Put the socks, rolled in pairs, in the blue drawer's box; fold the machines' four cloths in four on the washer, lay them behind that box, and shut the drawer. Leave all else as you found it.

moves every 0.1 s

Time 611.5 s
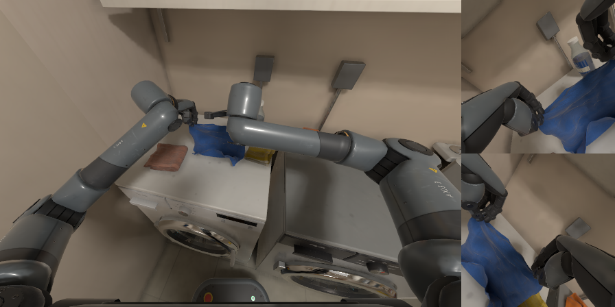C546 R506583365506597522501478598000t517546621i524553624m506556624r487550621e587562301 L461586376506597522476522406000t518455621i525441625m506444624r487448621e399588282 E500546

R500473500507501499500 L500474501506500499500
R500473500507501499500 L500474501506500498500
R500472499506502499500e498487503 L500473501507500498500
R499474499505502499500e498485503 L500475501506500499500
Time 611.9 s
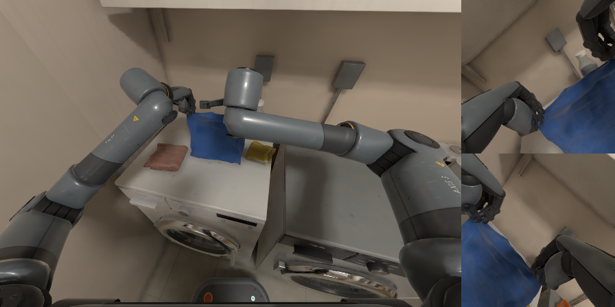C546 R506571365508595531503469595000t517546621i524553624m506556624r487550621e586558302 L461575377508595531476532408000t518455621i525441625m506444624r487448621e399585283 E500546

R500484500504501499500e498491502 L499485501504500499500
L500495500
hold
hold
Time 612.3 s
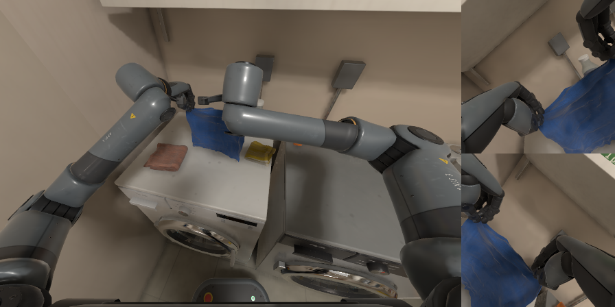C546 R506568366508594533504466594000t517546621i524553624m506556624r487550621e586555302 L461572377509594533477534409000t518455621i525441625m506444624r487448621e399585283 E500546

hold
hold
hold
hold
